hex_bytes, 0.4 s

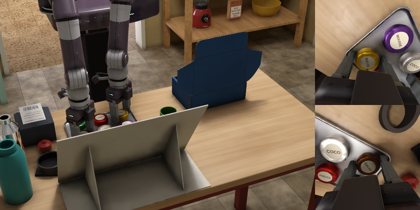R -269 943 1291, 0 100 0, -50 0 -87, 62. L -150 943 1419, 0 100 -1, -50 -1 -87, 64. Base. Camera 963, -1 54 84, 100 2 0

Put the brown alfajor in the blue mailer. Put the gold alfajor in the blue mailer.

7FC80280380C7FA8006848078017FE8097FA80862B800800800
